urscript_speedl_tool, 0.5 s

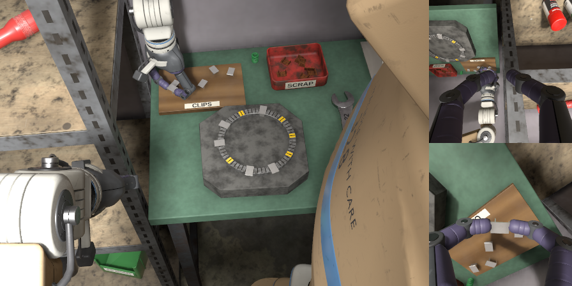R -143 838 694, 2 100 -1, -80 2 60, 18, tips 0 -18 129, 0 17 130. L -190 606 340, -4 83 56, -100 0 -7, 14, tips 0 15 146, 0 -15 147. Base. Camera 896, -5 83 55, 100 6 0

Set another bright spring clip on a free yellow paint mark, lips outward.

speedl(in_tool([-0.044, -0.225, -0.021, -0.03, 0.00, -0.60]), a=5) # right
rq_move(249) # right
set_thumb([0.000, 0.000, 0.000]) # right
set_index([0.000, -0.003, -0.002]) # right
speedl(in_tool([0.000, -0.001, -0.001, 0.00, 0.00, 0.00]), a=5) # left
rq_move(226) # left
set_thumb([0.000, 0.000, 0.000]) # left
set_index([0.000, 0.000, 0.000]) # left
set_base([0.000, 0.000, 0.000])
